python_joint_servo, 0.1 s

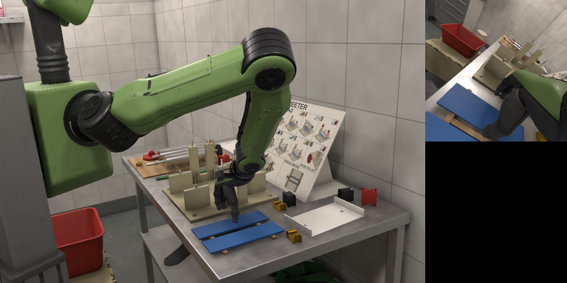R joints -45 123 129 5 70, 360 -213 50, 1 3 -100, 39 92 3, 68, tips 15 6 124, 21 88 126, 4 89 125, -12 89 122. Torso joints 677. Base. Camera -352 -850 533, 70 66 -28, 67 -74 -6
arm.servo_j([-0.786, 2.147, 2.251, 0.084, 1.226])
arm.gripper.move(0.068)
arm.move_thumb(0.015, 0.006, 0.124)
arm.move_index(0.021, 0.088, 0.126)
arm.move_middle(0.004, 0.089, 0.125)
arm.move_ring(-0.012, 0.089, 0.122)
torso.move(0.677)
base.move(0.000, 0.000, 0.000)

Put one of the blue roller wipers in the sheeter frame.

arm.move_ring(-0.012, 0.090, 0.122)
torso.move(0.650)
